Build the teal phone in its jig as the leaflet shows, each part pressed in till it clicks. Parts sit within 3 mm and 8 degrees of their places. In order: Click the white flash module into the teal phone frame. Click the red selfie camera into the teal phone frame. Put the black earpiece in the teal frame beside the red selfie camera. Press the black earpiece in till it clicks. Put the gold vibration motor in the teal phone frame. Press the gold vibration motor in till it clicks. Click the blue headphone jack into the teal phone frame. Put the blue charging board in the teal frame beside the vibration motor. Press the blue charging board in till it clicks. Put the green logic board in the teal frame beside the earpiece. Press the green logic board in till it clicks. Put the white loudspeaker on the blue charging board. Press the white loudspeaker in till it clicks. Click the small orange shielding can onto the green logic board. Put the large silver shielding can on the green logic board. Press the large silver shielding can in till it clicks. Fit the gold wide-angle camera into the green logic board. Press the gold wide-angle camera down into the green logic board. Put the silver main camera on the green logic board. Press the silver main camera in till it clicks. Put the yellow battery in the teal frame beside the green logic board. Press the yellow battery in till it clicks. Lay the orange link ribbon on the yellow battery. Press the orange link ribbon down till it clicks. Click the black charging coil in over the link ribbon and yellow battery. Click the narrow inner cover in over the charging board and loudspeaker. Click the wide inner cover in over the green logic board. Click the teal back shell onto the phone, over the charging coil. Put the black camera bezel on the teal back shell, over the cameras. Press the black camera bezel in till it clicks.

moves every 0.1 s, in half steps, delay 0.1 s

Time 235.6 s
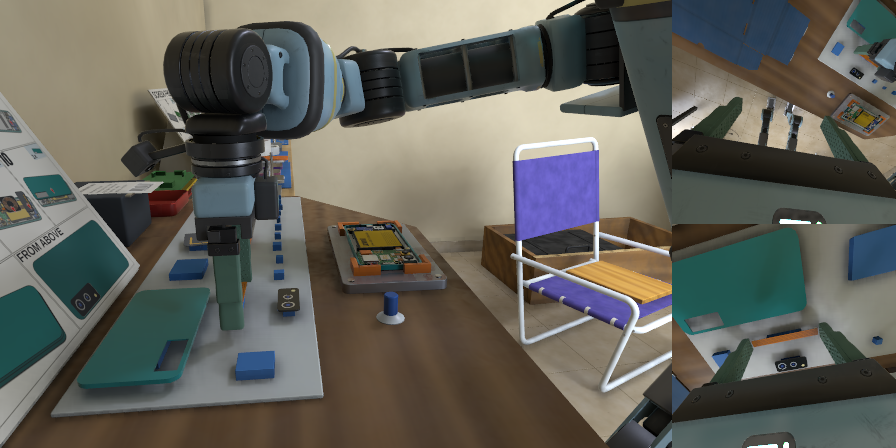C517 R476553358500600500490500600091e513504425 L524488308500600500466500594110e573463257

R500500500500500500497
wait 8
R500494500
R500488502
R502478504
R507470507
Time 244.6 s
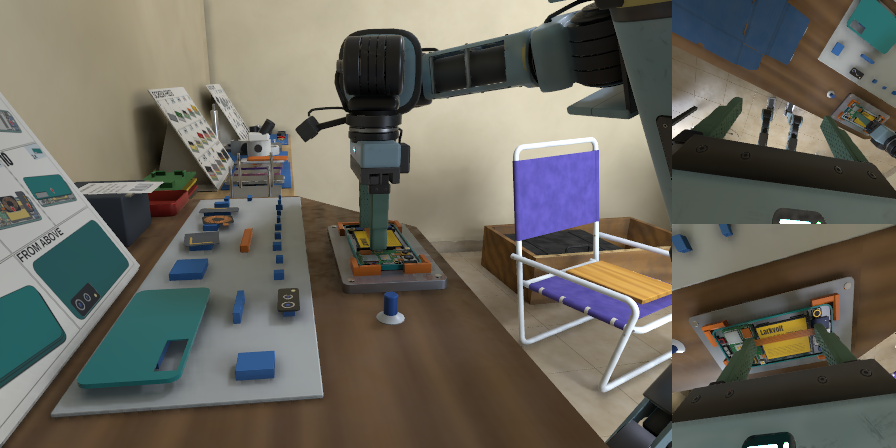C517 R513551401500600500491500600082e533501475 L524488308500600500466500594110e573463257

hold
R500500500500500500497
hold
hold
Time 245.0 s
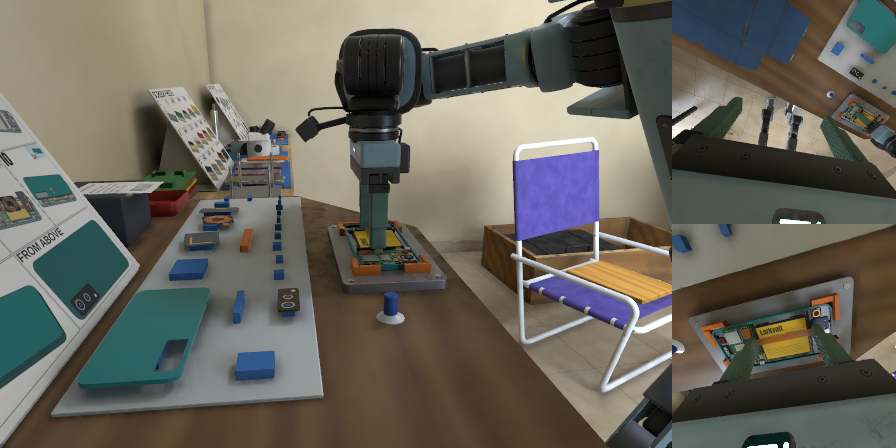C517 R513551401500600500491500600076e533501475 L524488308500600500466500594110e573463257

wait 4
R500502500
hold
R500502500
hold
R500504500
hold
R500504500
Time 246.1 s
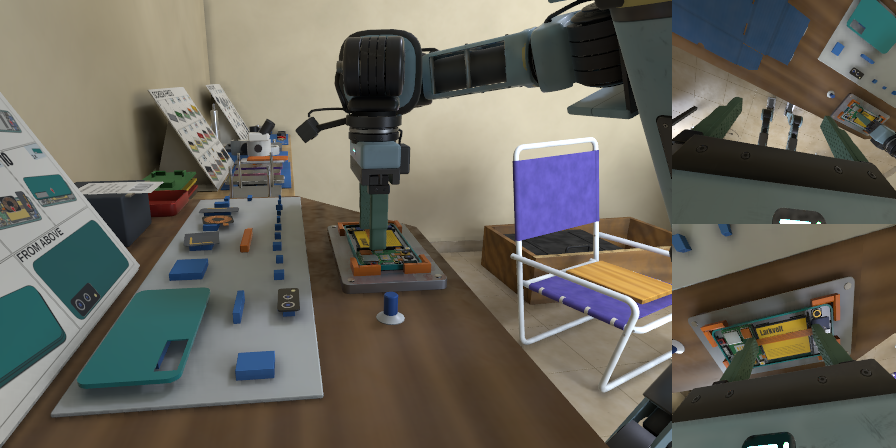C517 R513551401500600500491500600076e533502475 L524487308500600500466500594110e573463257

hold
hold
R500506500
hold
hold
R500508500
hold
hold
hold
R500510500
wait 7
R500508500
hold
R500504500
R500500500
R500498500
R502496498
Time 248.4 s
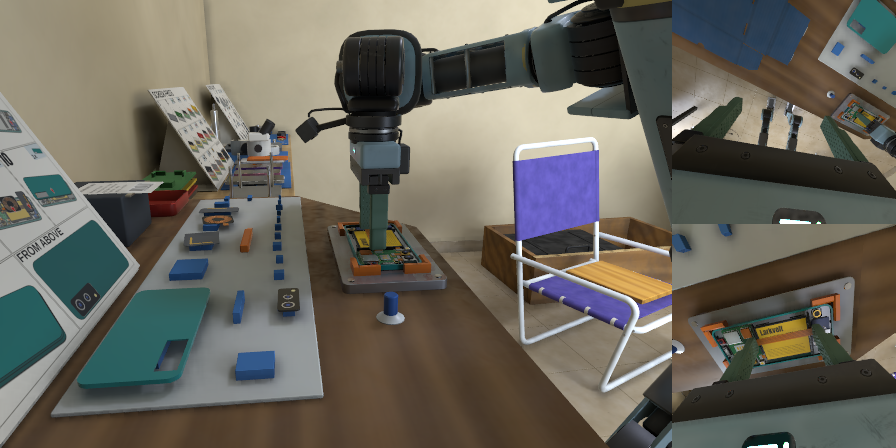C517 R513551401500600500491500600076e533502475 L524488308500600500466500594110e573463257

R502494498
hold
R500498500
hold
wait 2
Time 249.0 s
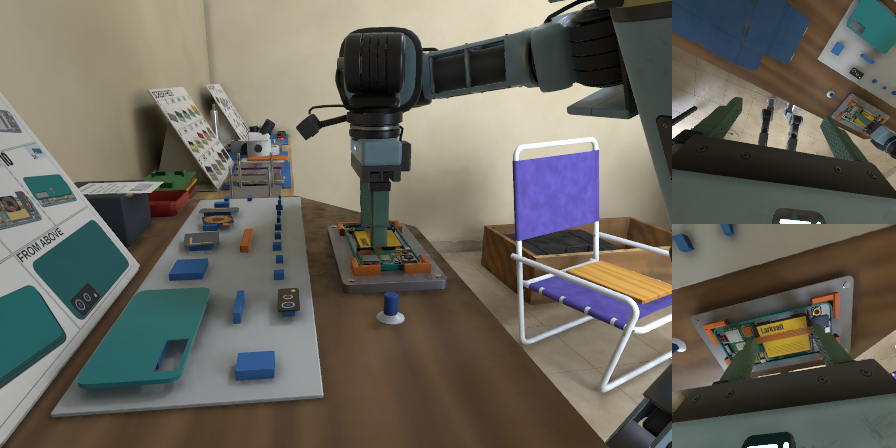C517 R513550401500600500491500600076e533501475 L524487308500600500466500594110e573463257

R498500500500500500497
R498500500500500500496
R500500500
R500500500500500500497
hold
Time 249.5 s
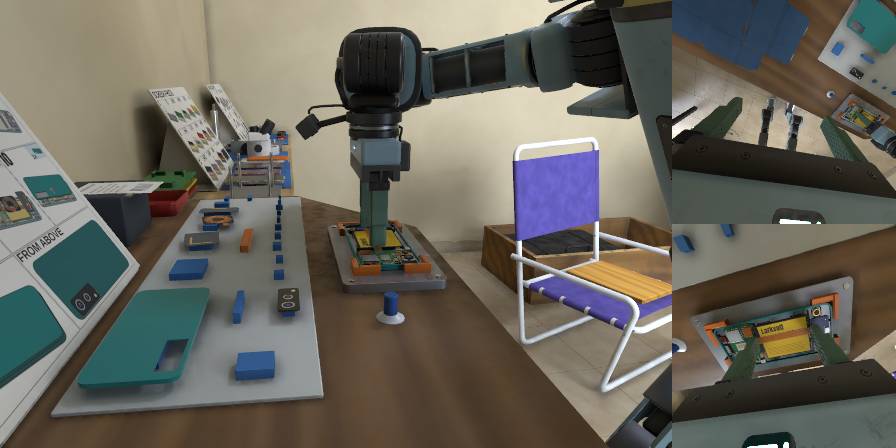C517 R513550401500600500491500600069e533501475 L524487308500600500466500594110e573463257

R500500500500500500497
hold
R500500500500500500497
hold
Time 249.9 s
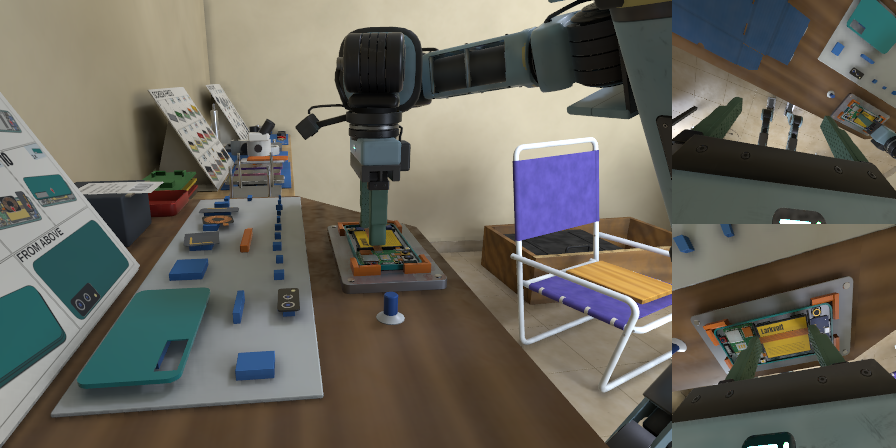C517 R513550401500600500491500600063e533501475 L524488308500600500466500594110e573463257

R500500500500500500497
hold
R500500500500500500497
hold
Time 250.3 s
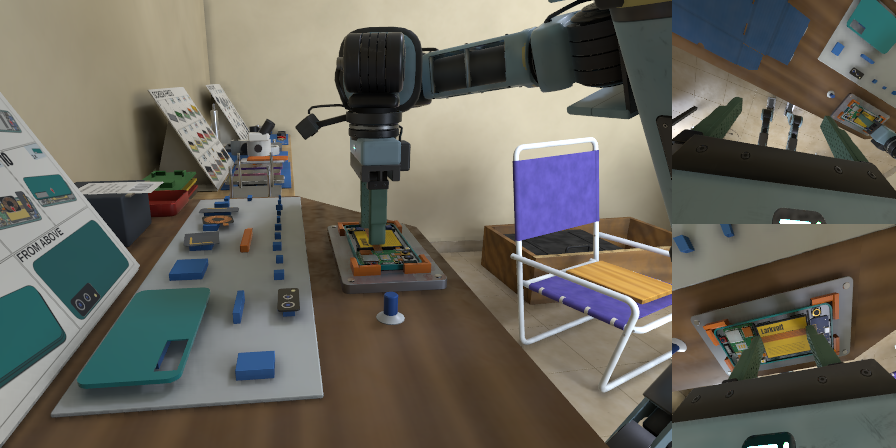C517 R513550401500600500491500600057e533501475 L524488308500600500466500594110e573463257

R500500500500500500497
hold
R500500500500500500497
hold
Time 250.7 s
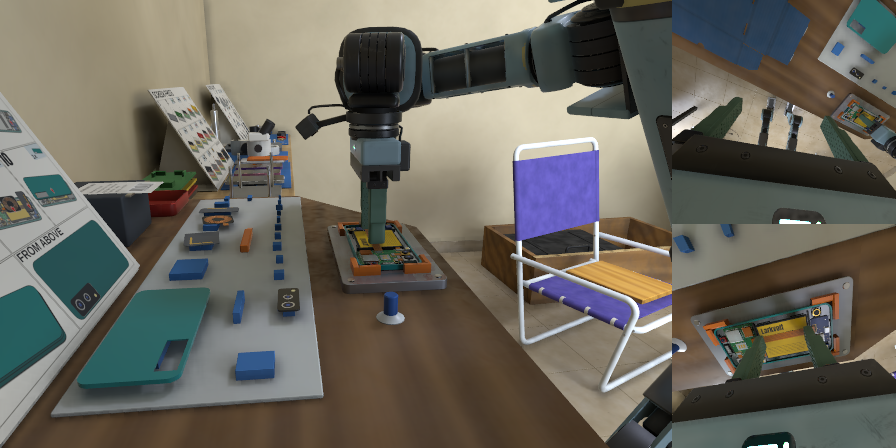C517 R513550401500600500491500600054e533501475 L524488308500600500466500594110e573463257

R500500500500500500497
hold
R500500500500500500497
hold
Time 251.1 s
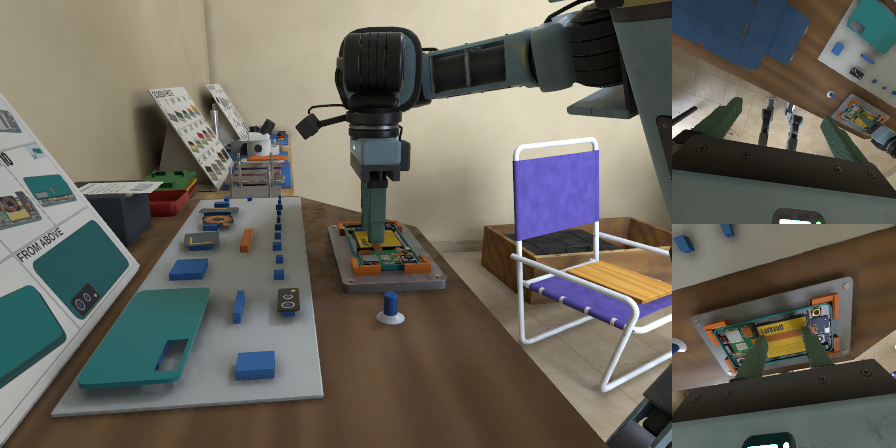C517 R513550401500600500491500600045e533501475 L524488308500600500466500594110e573463257

R500500500500500500497
hold
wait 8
R500502500500500500540
R500502500500500500540
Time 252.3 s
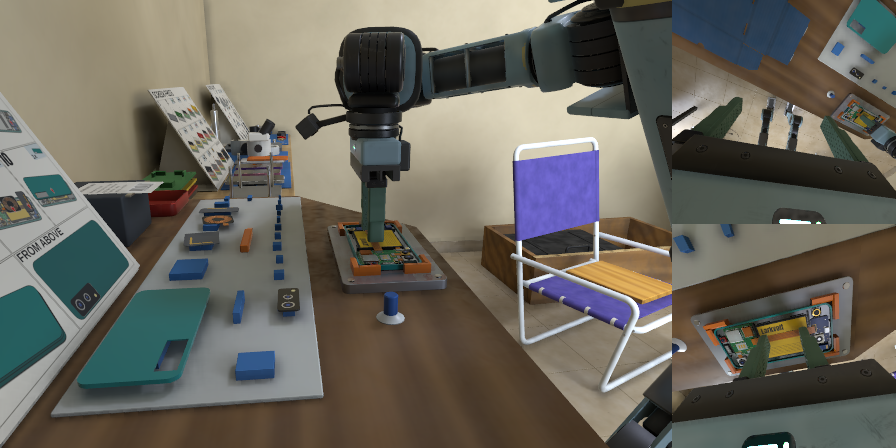C517 R513550401500600500491500600042e533501475 L524488308500600500466500594110e573463257

R500502498500500500540
R500502496500500500537
hold
R500500498
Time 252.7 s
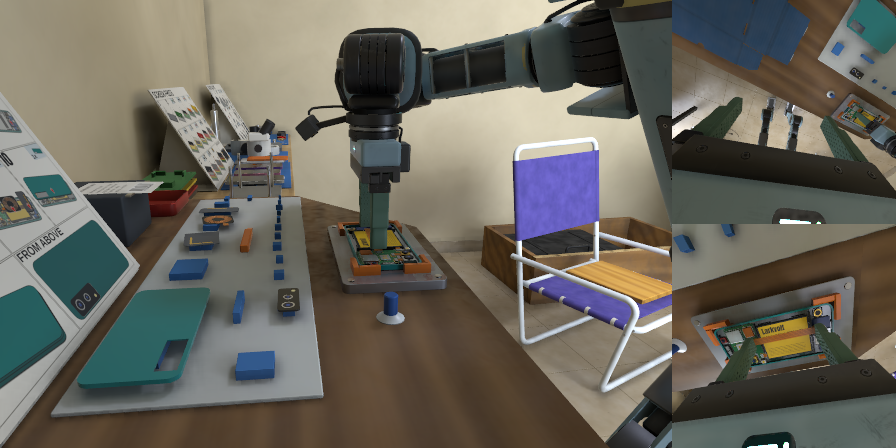C517 R513550401500600500491500600083e532502475 L524488308500600500466500594110e573463257

hold
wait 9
R500502500
hold
R500502500
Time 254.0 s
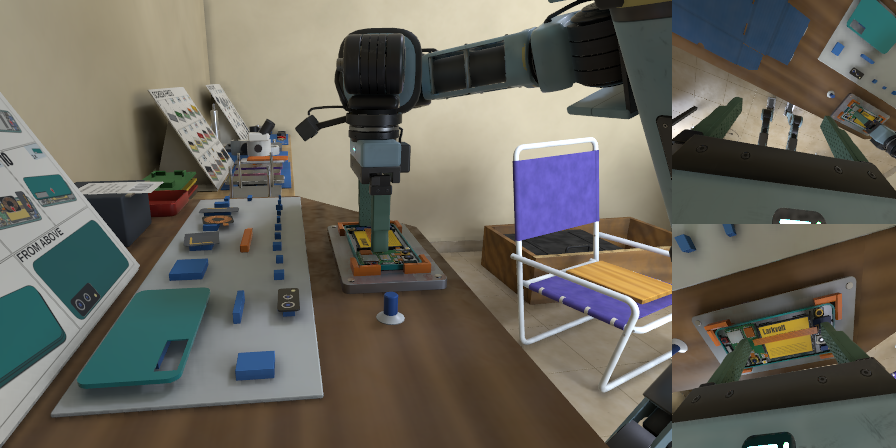C517 R513550400500600500491500600098e532502475 L524488308500600500466500594110e573463257

R500504500500502500500
hold
R500502502
hold
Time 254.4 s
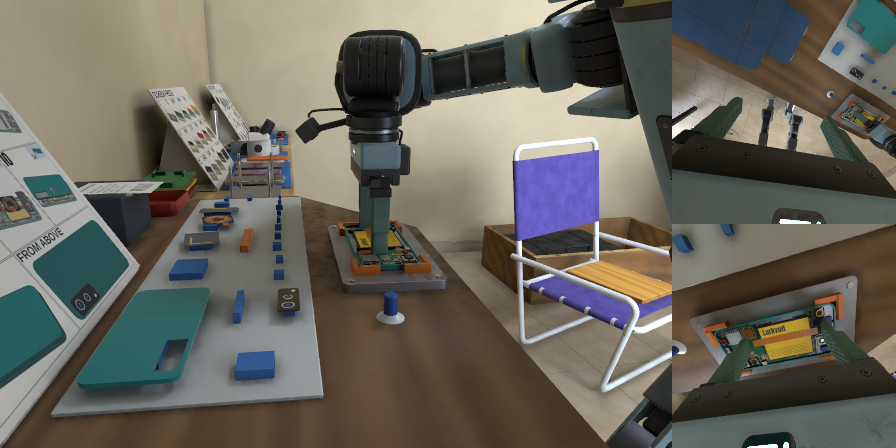C517 R513551400500600500492500600098e532502475 L524488308500600500466500594110e573463257

R500502500
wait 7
R500500500500500500497
hold
hold
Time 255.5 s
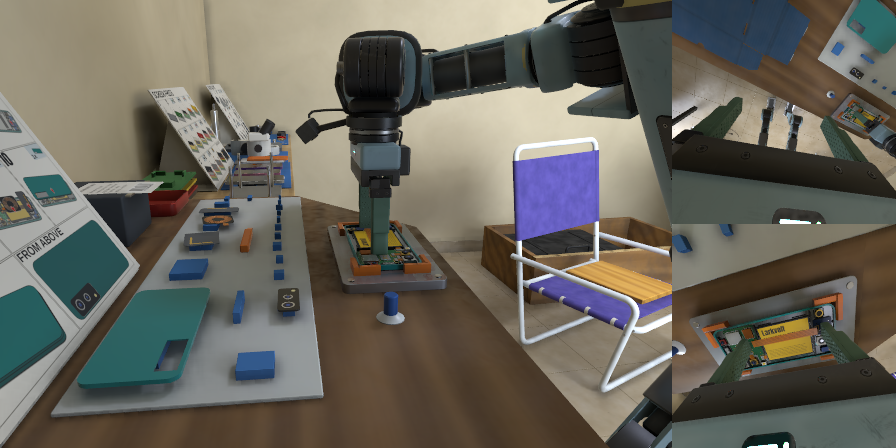C517 R513551400500600500492500600098e532502475 L524488308500600500466500594110e573463257

R500500500500500500497
hold
R500500500500500500497
hold
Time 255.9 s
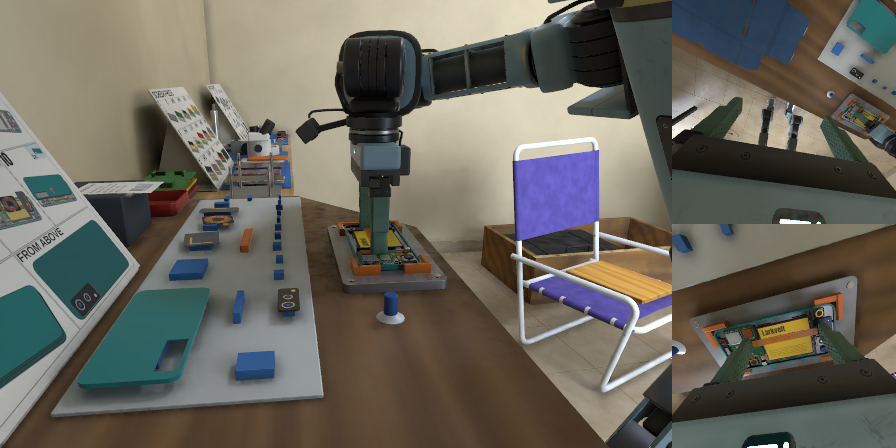C517 R513551400500600500492500600092e532502475 L524488308500600500466500594110e573463257

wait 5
R500498500
hold
R500496500
hold
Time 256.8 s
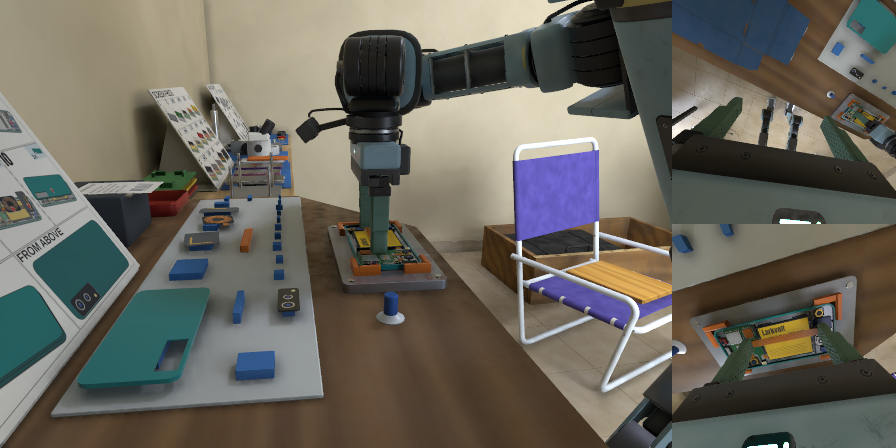C517 R513551400500600500492500600091e532502475 L524488308500600500466500594110e573463257

R500498502500498500500
hold
R500500502
R500502502
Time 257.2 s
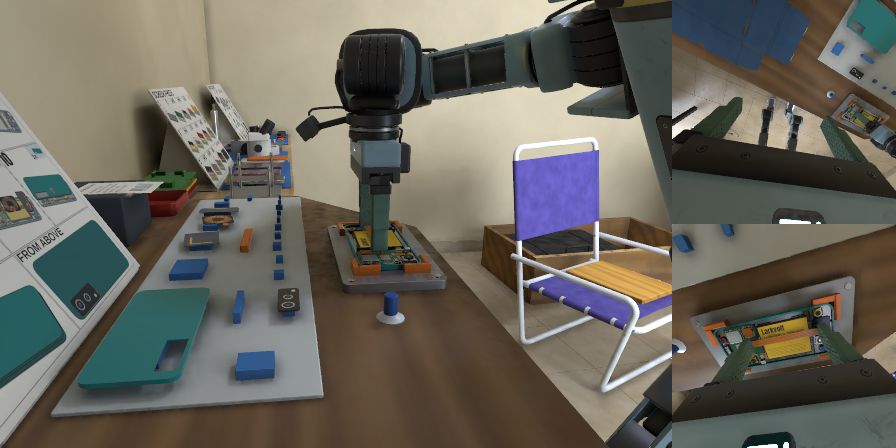C517 R513551401500600500491500600091e533502475 L524488308500600500466500594110e573463257

hold
hold
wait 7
R500502500500498500500
hold
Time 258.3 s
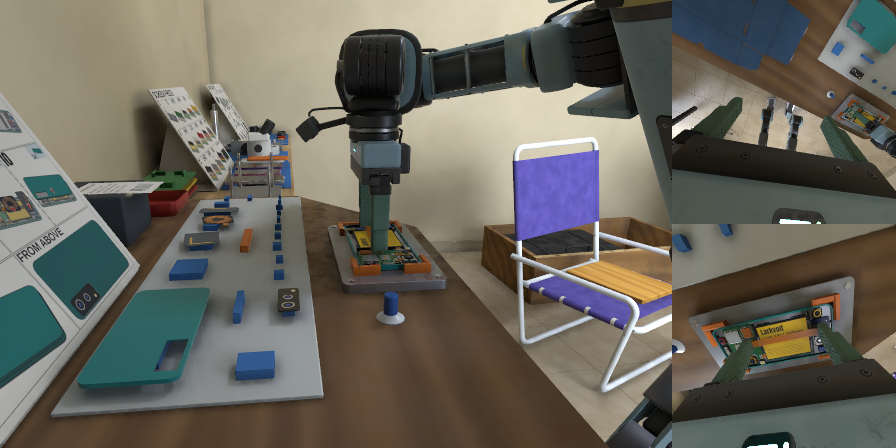C517 R513551401500600500491500600091e533502475 L524488308500600500466500594110e573463257

hold
R498500500
R498500500500500500506
R500500500
hold
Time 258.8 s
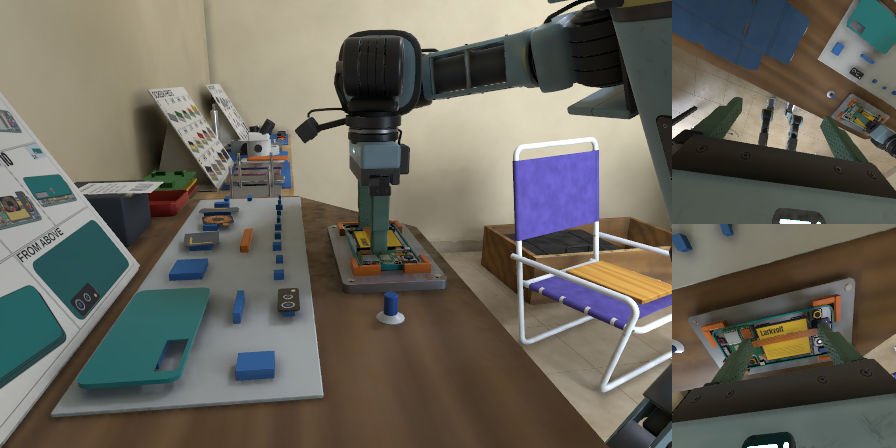C517 R513551401500600500490500600097e533502475 L524488308500600500466500594110e573463257

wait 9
R500498500
R500496500
R500494500
hold
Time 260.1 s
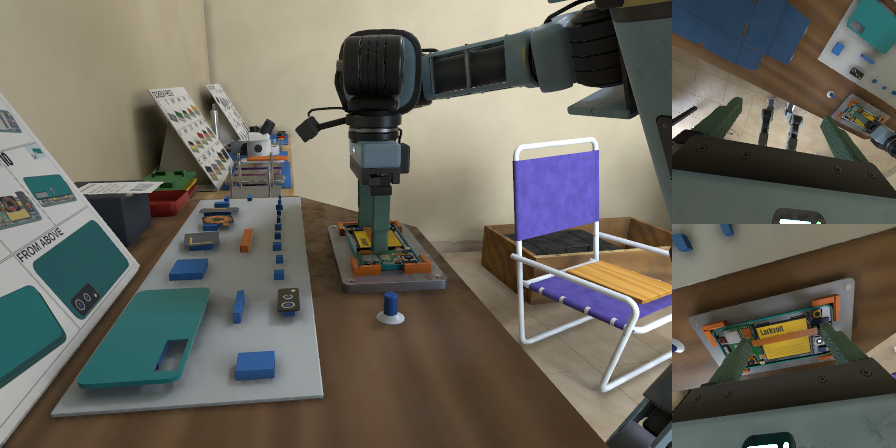C517 R513551401500600500490500600097e533502475 L524488308500600500466500594110e573463257

R502498500
hold
hold
R500500500500500500460
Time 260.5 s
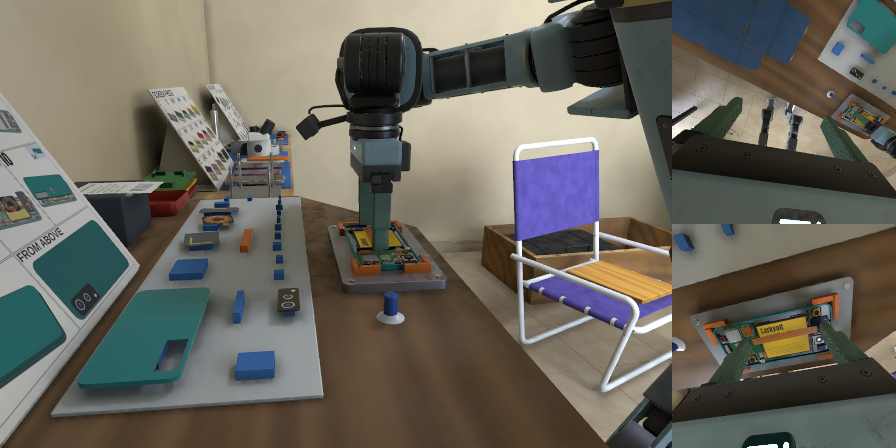C517 R513550401500600500490500600097e533502475 L524488308500600500466500594110e573463257

R500500500500500500460
R500500500500500500460
R500500500500500500463
hold
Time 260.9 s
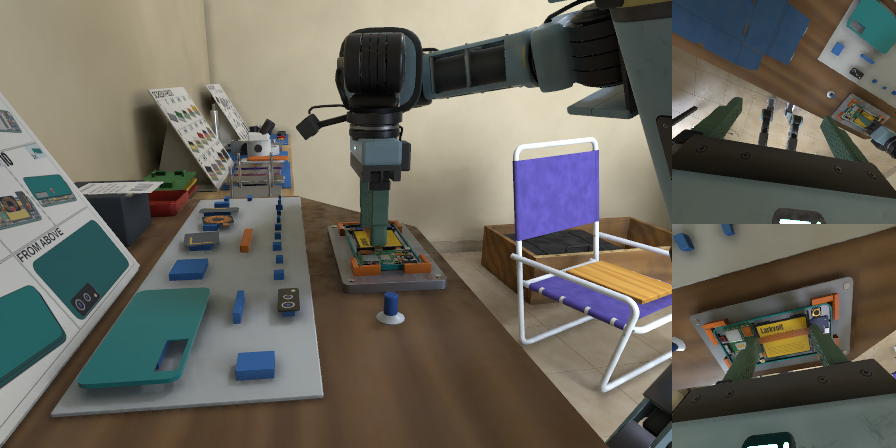C517 R513550401500600500491500600070e533502475 L524488308500600500466500594110e573463257

hold
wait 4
R500502500
R500504500
hold
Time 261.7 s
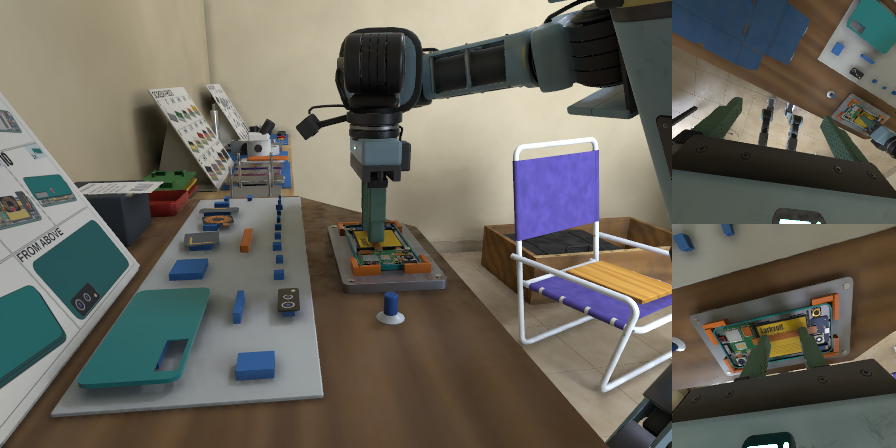C517 R513550401500600500491500600040e533502475 L524488308500600500466500594110e573463257

R500502500
R500502500
hold
R500502500
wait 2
R500502500
R500504500
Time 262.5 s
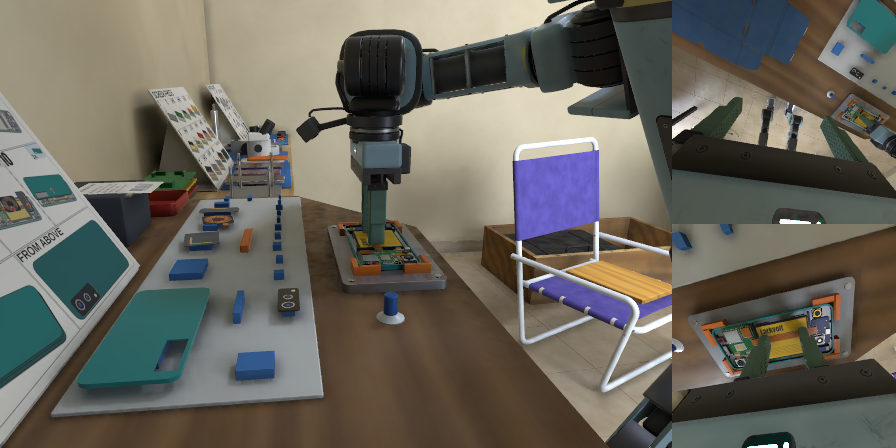C517 R513551401500600500491500600040e533502475 L524487308500600500466500594110e573463257

hold
hold
hold
R500504500
R500506500
hold
hold
R498508500
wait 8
R500502500
R498496500
R498484500
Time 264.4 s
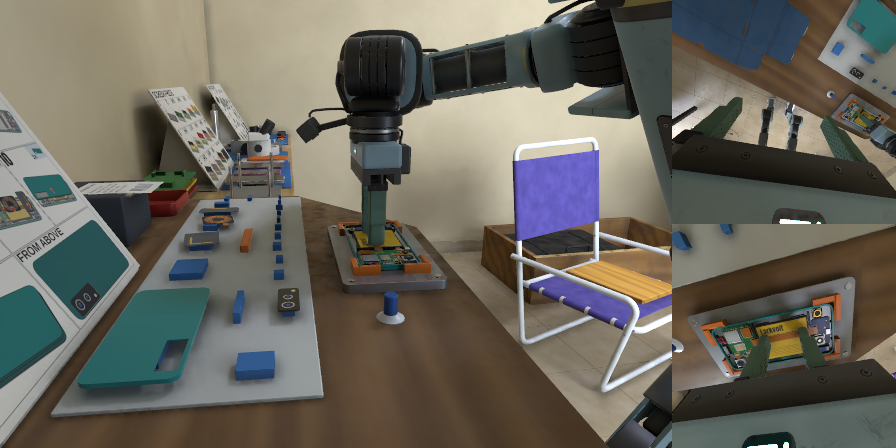C517 R513551401500600500491500600040e533502475 L524488308500600500466500594110e573463257

R496472502500496500500
R489472507500490500500
R481478510500484500520
R471488514500476500500
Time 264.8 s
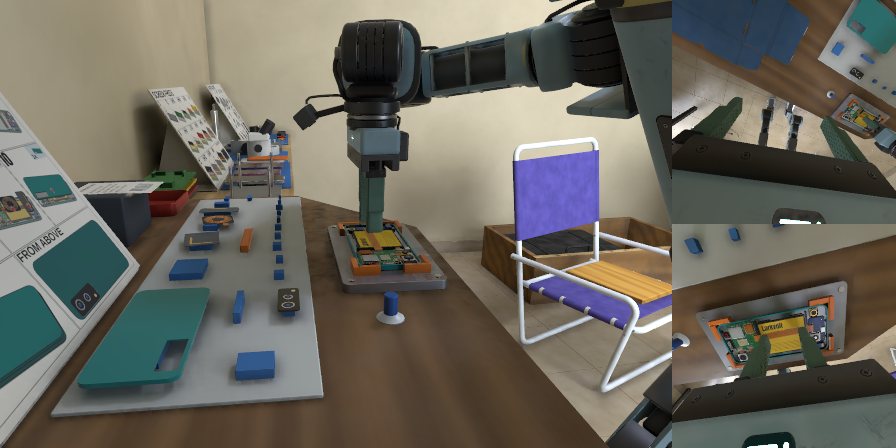C517 R512546402500600500487500599040e533500475 L524487308500600500466500594110e573463257

R465498517500470500500
R463502519500470500500
R463502519500470500500
R463500519500468500500
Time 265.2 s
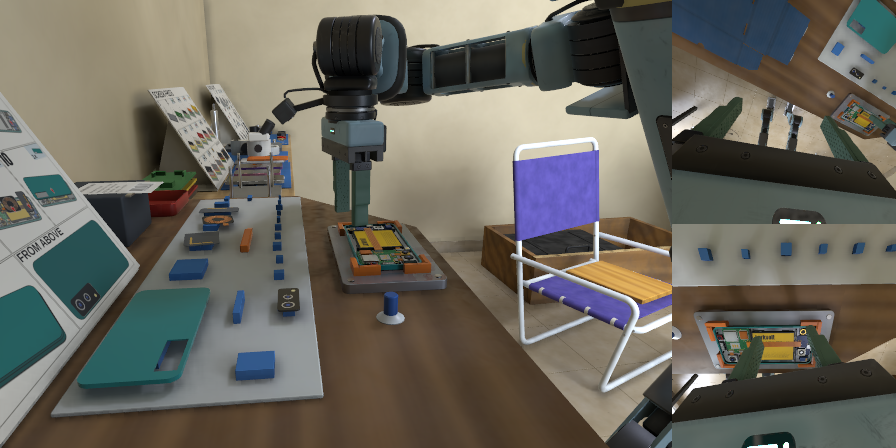C517 R505545405500600500467500594060e533499476 L524487308500600500466500594110e573463257

R463500519500468500500
R463500519500468502500
R463502519500468502500e498492498
R463502519500468500500
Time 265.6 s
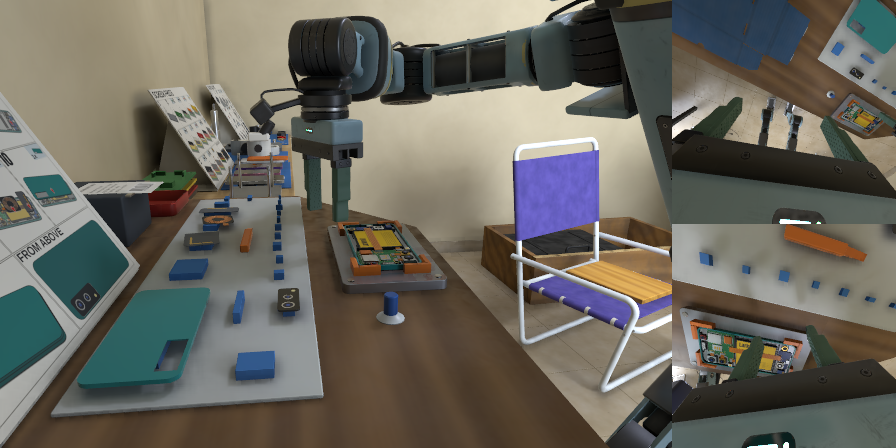C517 R497545409500600500445500583060e534499477 L524488308500600500466500594110e573463257

R463500519500470500500
R463500517500470500500
R463500517500468500500
R463502519500468502500
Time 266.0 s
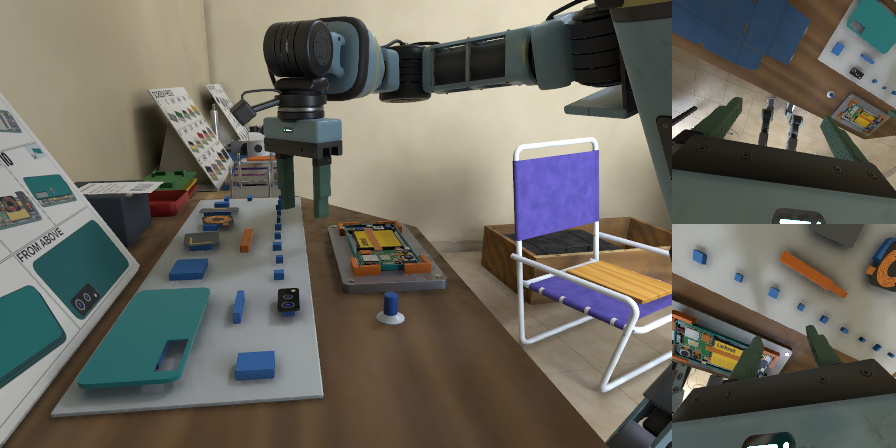C517 R488545414500600500427501568060e533498476 L524487308500600500466500594110e573463257

R464502521500468502500
R464500521502468500500
R461500519502470500500
R461500517500470500500
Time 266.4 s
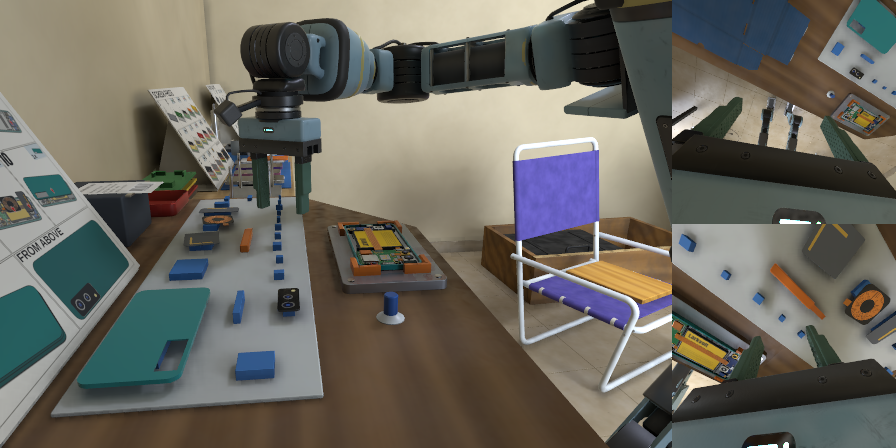C517 R481546418500600500414500550060e532498475 L524487308500600500466500594110e573463257

R461500519500468502500
R463500519500468502500
R463502519500468500500
R463502519500468500500
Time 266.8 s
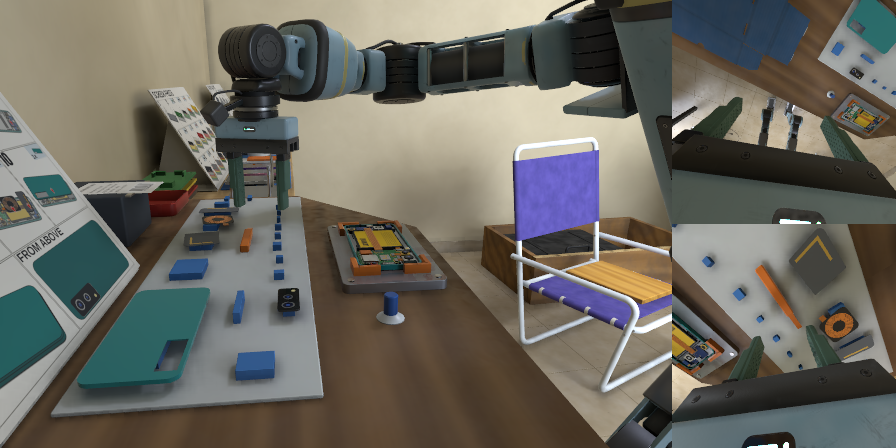C517 R472546422500600500403500525060e530499472 L524487308500600500466500594110e573463257

R463502519500468502500
R463502519500468502500e489492487
R463500519500470500500
R463500519500470500500
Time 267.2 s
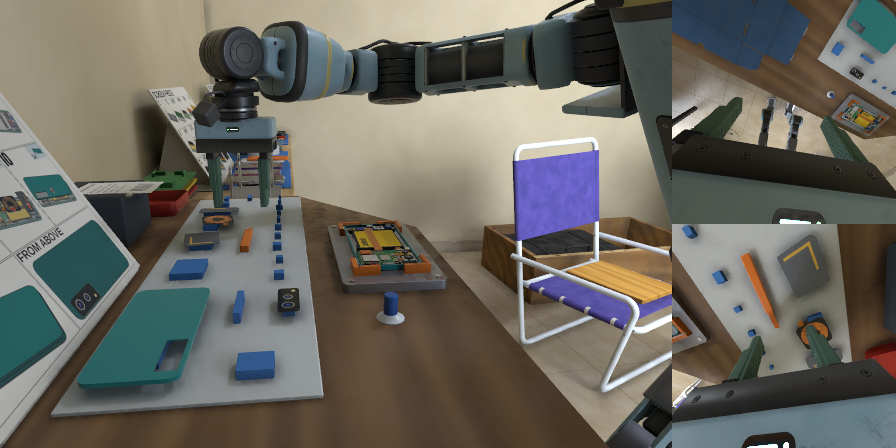C517 R465546426500600500400500504060e527498469 L524487308500600500466500594110e573463257

R465504519500470500500
R469508517500472502500
R475512512500478502500
R483518509500486500500
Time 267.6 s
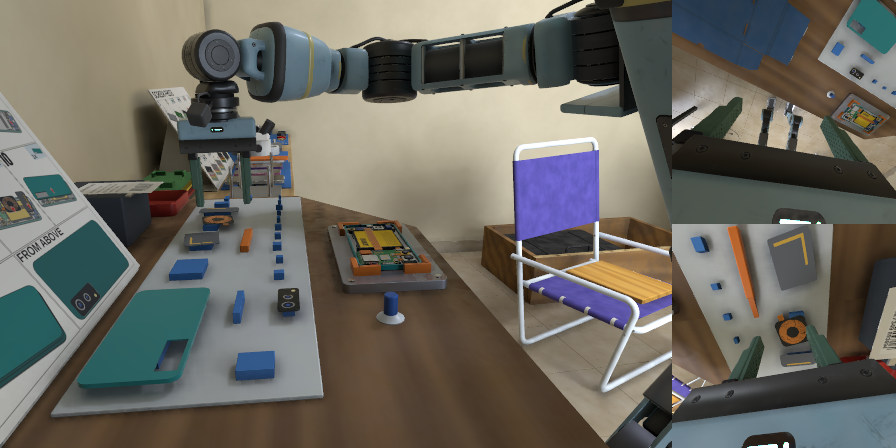C517 R456547431500600500402500478060e525498465 L524488308500600500466500594110e573463257

R491522507500492500500
R496522502
R498516500
hold
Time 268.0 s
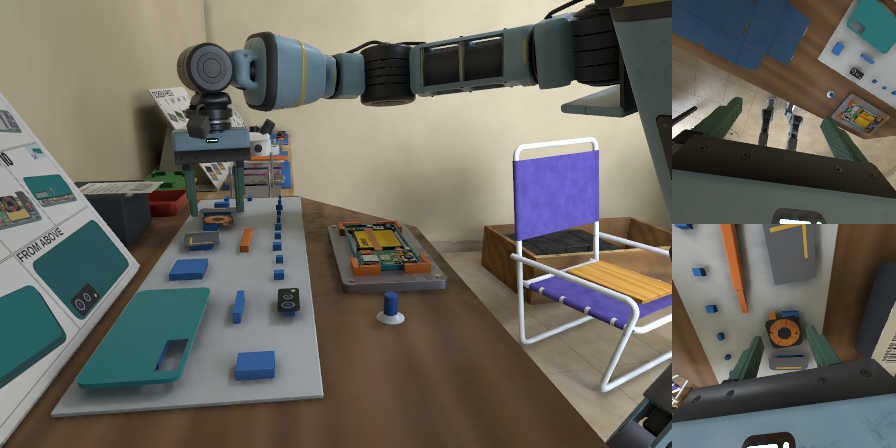C517 R454551432500600500404500471060e524499464 L524488308500600500466500594110e573463257

R500502500
hold
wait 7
R500502500
R500504500
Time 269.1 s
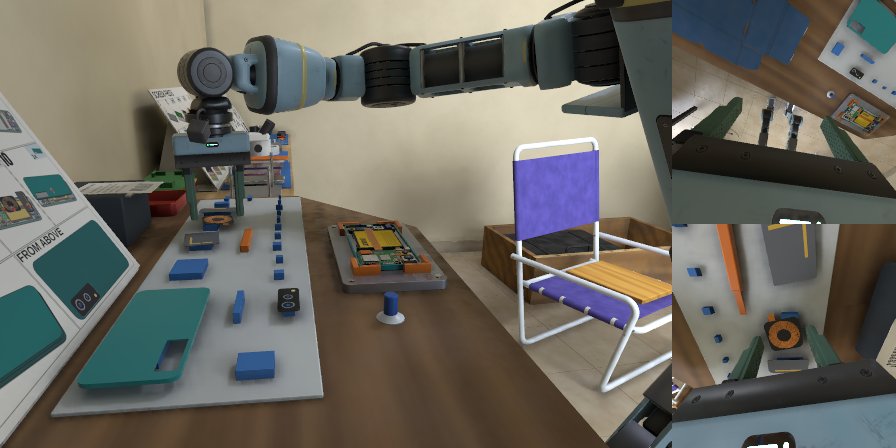C517 R453552432500600500404500471060e524499464 L524488308500600500466500594110e573463257

R500504498
R500504498
R500506500
R500504500502498500500
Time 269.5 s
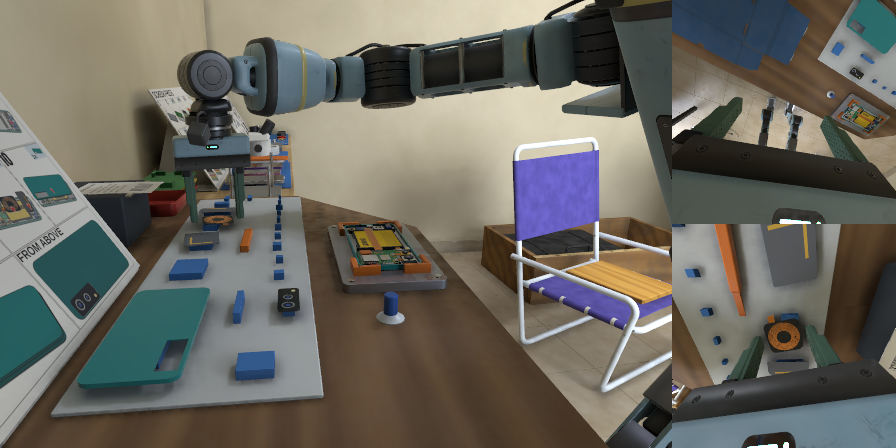C517 R453553432500600500404500471060e524500463 L524488308500600500466500594110e573463257

R500502500
R500500500500500500500
hold
hold
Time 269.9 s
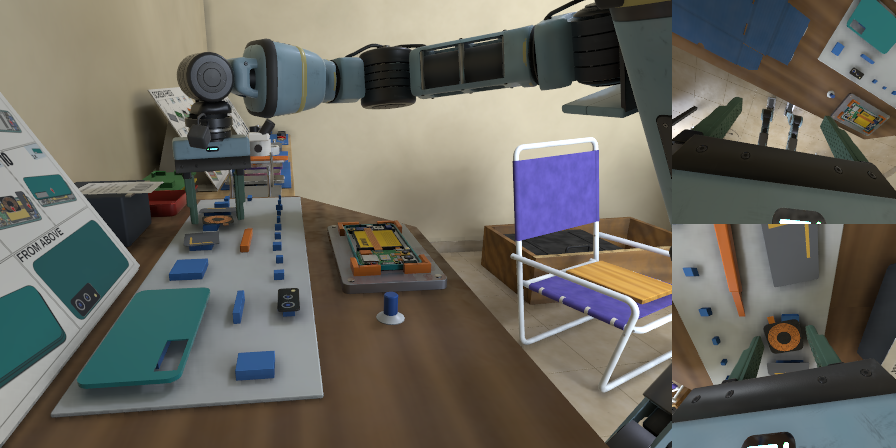C517 R454554432500600500404500470060e524500463 L524488308500600500466500594110e573463257

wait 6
R500500500500500502500
R500500500498500504500
R500500500499500506500
R500500498501500506500
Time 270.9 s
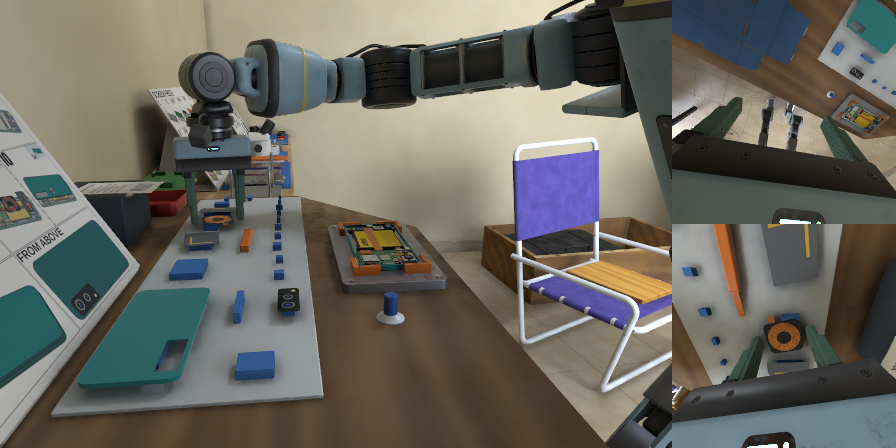C517 R453554432499600500404499471060e524500464 L524488308500600500466500594110e573463257

hold
hold
hold
R500500502500500500497
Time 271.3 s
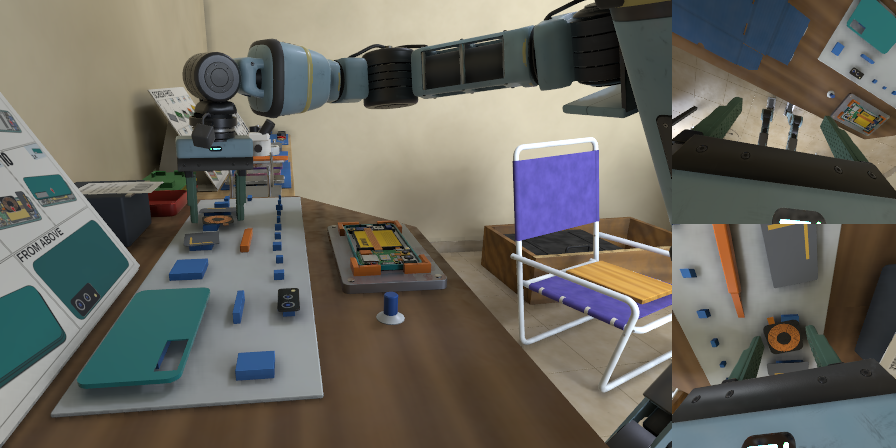C517 R453554432496600500405496471060e525500465 L524488308500600500466500594110e573463257

hold
R500500500500500500497
hold
R500500500500500500497
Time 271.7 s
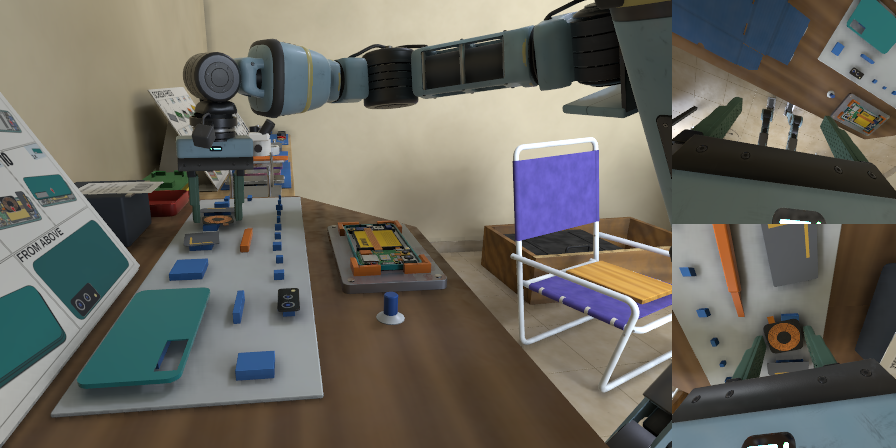C517 R453554432496600500405496471054e525500465 L524488308500600500466500594110e573463257

hold
R500500500500500500497
hold
R500500500500500500497
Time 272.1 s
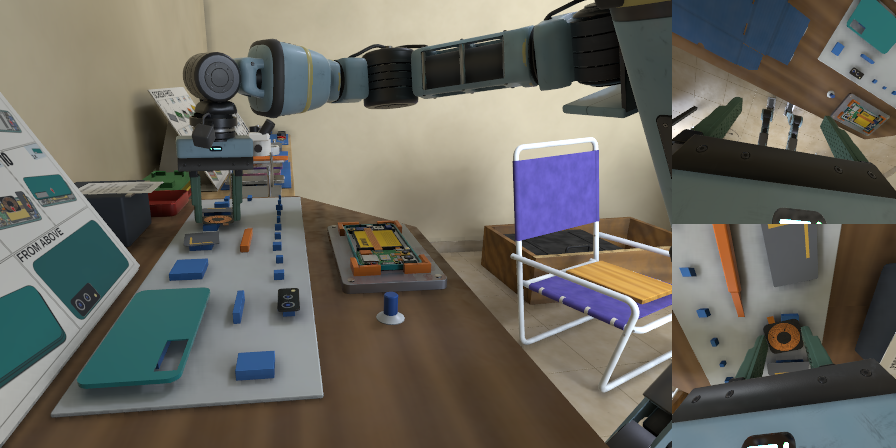C517 R453554432496600500405496471048e525500465 L524488308500600500466500594110e573463257

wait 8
R500494500
R500488500
R504478498
R508470495
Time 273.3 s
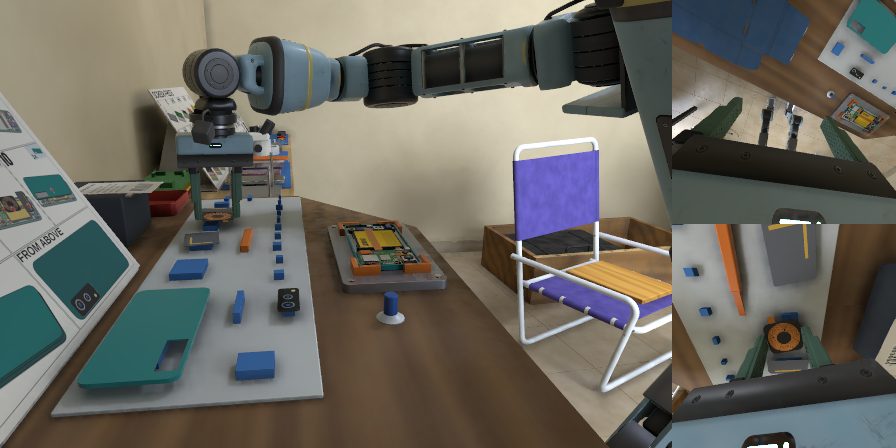C517 R454552432496600500405496471048e525500465 L524488308500600500466500594110e573463257

R521468488500502500500
R537474481500504498500
R554484473500506498500
R567494466500506498500e521492530
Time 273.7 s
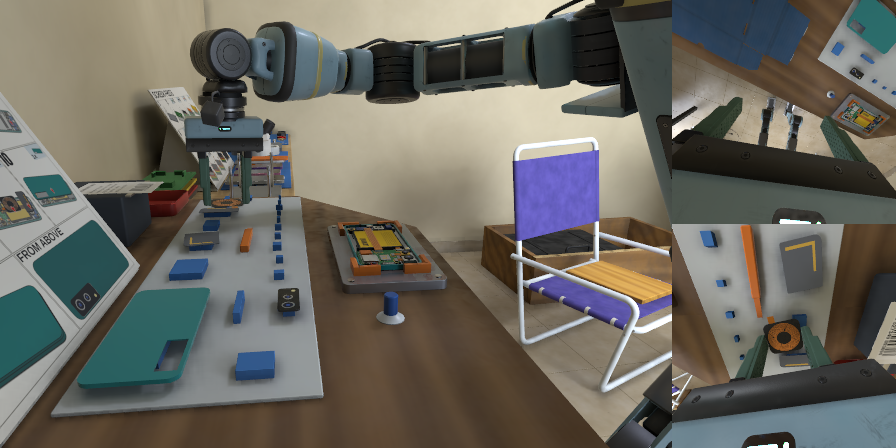C517 R460546429496600500404496473048e526498468 L524488308500600500466500594110e573463257

R573498464500506498500
R575498464498508498500
R575498462498508496500
R575498462500508496500
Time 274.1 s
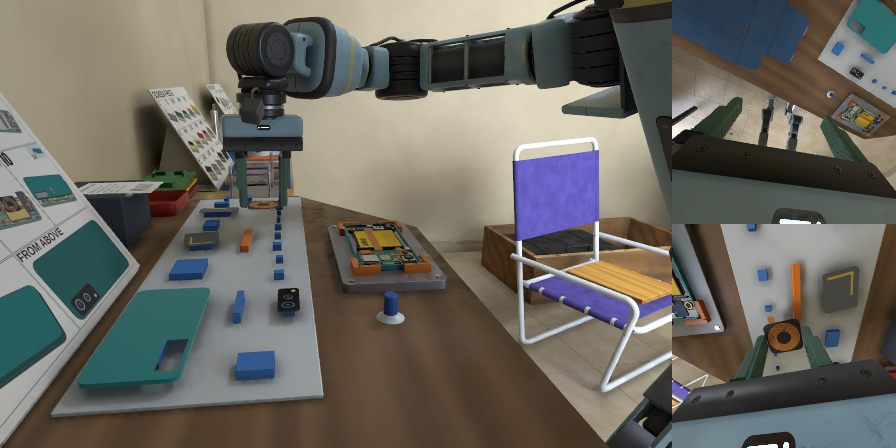C517 R476545421497600500402497478048e531497475 L524487308500600500466500594110e573463257

R575498462500508498500
R573498464500508498500
R575496462500506496500
R575496462500506496500
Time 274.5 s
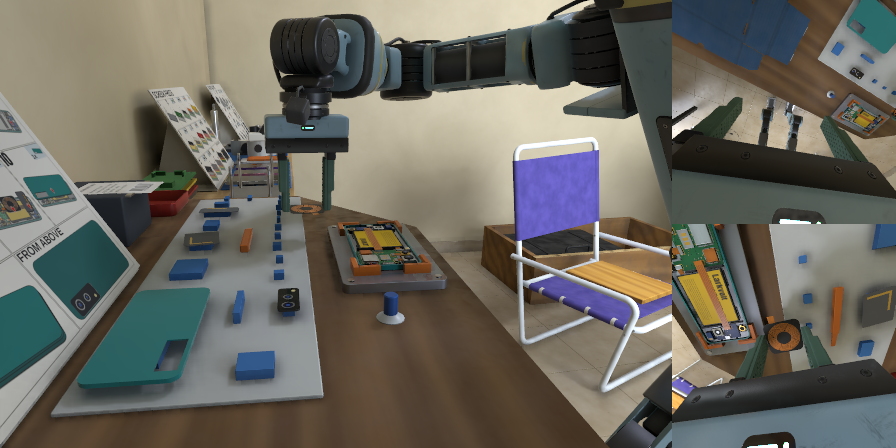C517 R490544413498600500401498483048e534497477 L524488308500600500466500594110e573463257

R575496462500508498500
R571498464500508498500
R562506469498506498500
R548516474498504498500e495502492
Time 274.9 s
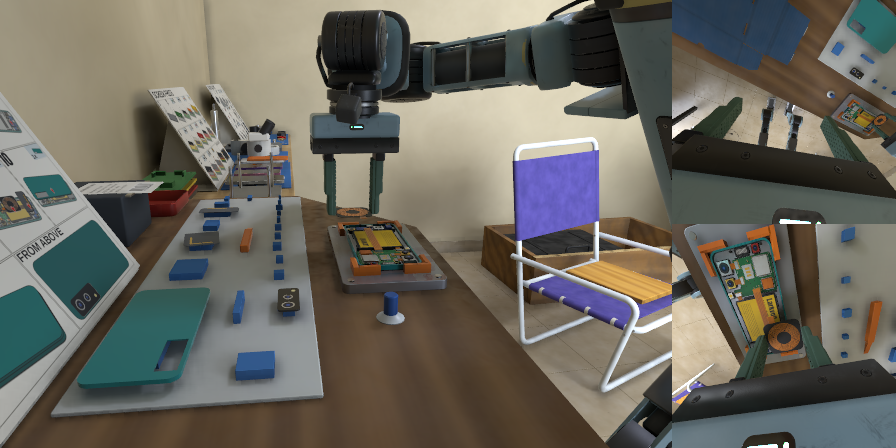C517 R508544404499600500401499489048e533498477 L524488308500600500466500594110e573463257

R531522483500502498500
R517524491500502498500
R510522495
R502514500
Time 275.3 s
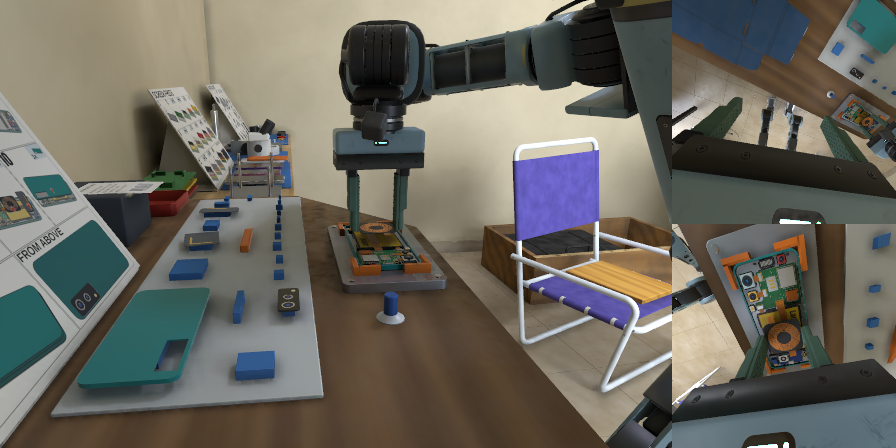C517 R515549401500600500400500491048e533500476 L524488308500600500466500594110e573463257

hold
R498502500
hold
R500500500
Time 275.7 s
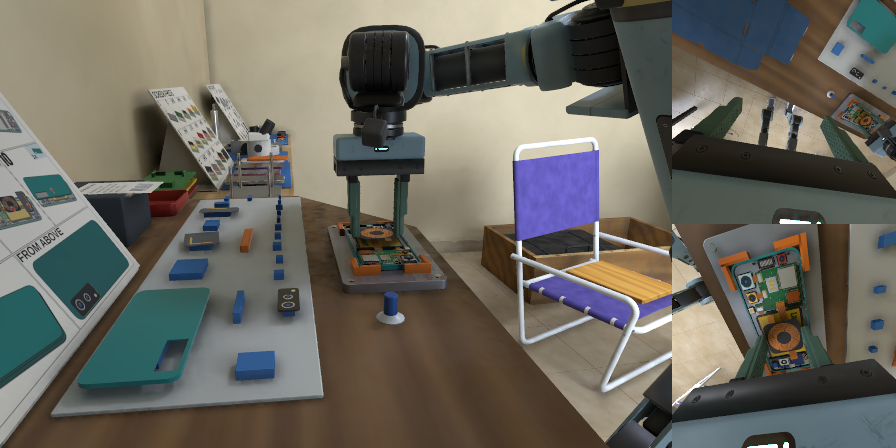C517 R514550401500600500400500491048e533500476 L524488308500600500466500594110e573463257

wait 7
R500502500
hold
R500504500
R500504500
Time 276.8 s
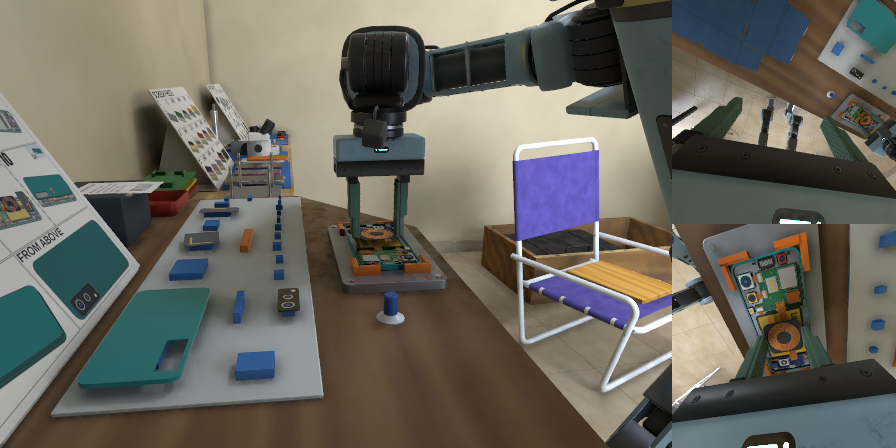C517 R515550401500600500400500491048e533500476 L524488308500600500466500594110e573463257

R500504500
hold
hold
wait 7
R500502500500500500506
